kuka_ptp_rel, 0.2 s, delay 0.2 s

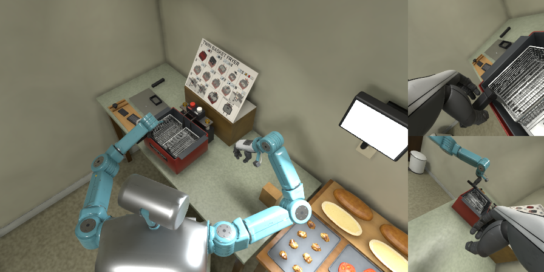R joints 87 69 -35 107 106 -96 -8, 442 -320 1132, 0 0 -100, 64 77 0, 18, tips 16 30 125, 22 63 125, 4 63 125. L joints 92 13 -63 64 31 -105 79, 674 177 993, 0 2 -100, -70 -71 -1, 38, tips 15 -20 124, 21 -73 125, 4 -73 125. Torso joints 245. Base. Camera -236 -193 2139, 62 4 -78, 5 -100 -1

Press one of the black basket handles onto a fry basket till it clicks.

R: GRIP(17.8)
L: PTP_REL {A1 0.22, A2 0.01, A3 0.21, A4 0.15, A5 0.01, A6 -0.37, A7 -0.15}
